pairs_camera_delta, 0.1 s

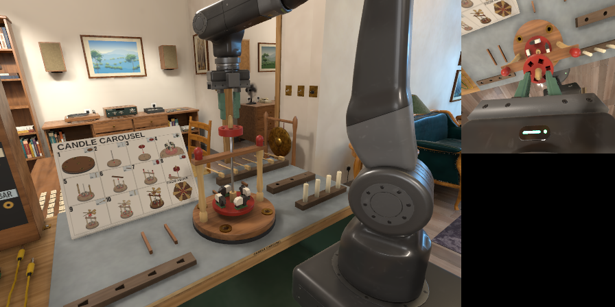R -3 -112 702, 4 95 31, 93 -14 33, 30. Base. Camera 1319, -4 -95 -31

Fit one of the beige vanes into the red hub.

position x=-4 y=-12 z=+9 | base forward=+0 left=+0 turn_left=+0.0
